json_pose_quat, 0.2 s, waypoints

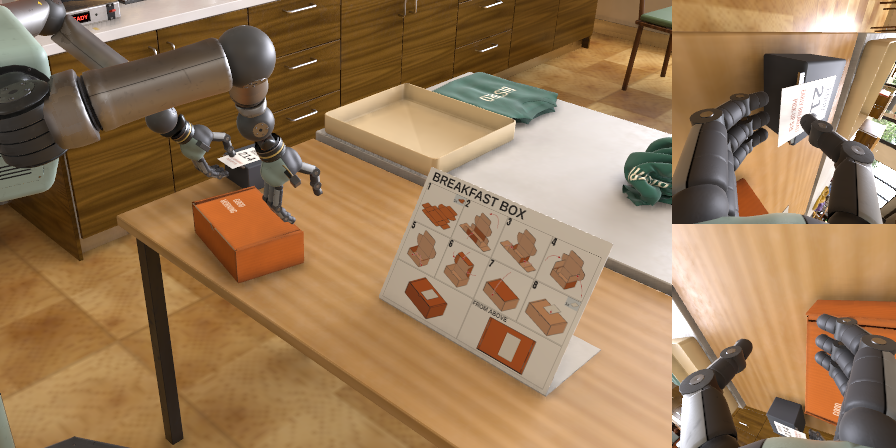R 630 -61 154, 43 0 -90, -90 0 -43, 69, tips 0 -44 145, 23 43 147, 0 42 147, -23 43 147. L 623 351 82, 70 9 -71, 71 10 70, 33, tips 0 27 145, 23 -25 147, 0 -23 147, -23 -25 147. Base. Camera -99 -1433 1011, 44 74 -51, 86 -51 0
{"right": {"position": [0.630, -0.061, 0.154], "rotation": [0.154, -0.689, 0.691, -0.155], "gripper": 0.069, "thumb": [0.000, -0.044, 0.145], "index": [0.023, 0.043, 0.147], "middle": [0.000, 0.042, 0.147], "ring": [-0.023, 0.043, 0.147]}, "left": {"position": [0.623, 0.351, 0.082], "rotation": [0.252, 0.609, 0.697, 0.283], "gripper": 0.033, "thumb": [0.000, 0.027, 0.145], "index": [0.023, -0.025, 0.147], "middle": [0.000, -0.023, 0.147], "ring": [-0.023, -0.025, 0.147]}, "base": [0.000, 0.000, 0.000]}

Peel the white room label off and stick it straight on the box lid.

{"right": {"position": [0.629, -0.062, 0.155], "gripper": 0.070, "thumb": [0.000, -0.045, 0.145], "middle": [0.000, 0.043, 0.147]}, "left": {"position": [0.628, 0.352, 0.081], "gripper": 0.023, "thumb": [0.000, 0.022, 0.145], "index": [0.023, -0.020, 0.147], "middle": [0.000, -0.018, 0.147], "ring": [-0.023, -0.020, 0.147]}}
